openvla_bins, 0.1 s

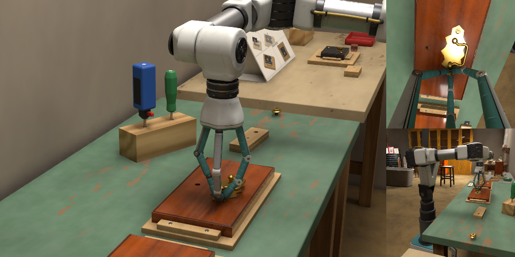R 54 129 1257, 0 94 33, 75 22 -62, 3, tips 0 -9 198, 7 3 198, -6 3 198. Base. Camera 1428, 1 -94 -33

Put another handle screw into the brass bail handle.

128 128 128 128 128 128 6 128 128 128 129 129 128 127 129 128 128 128 128
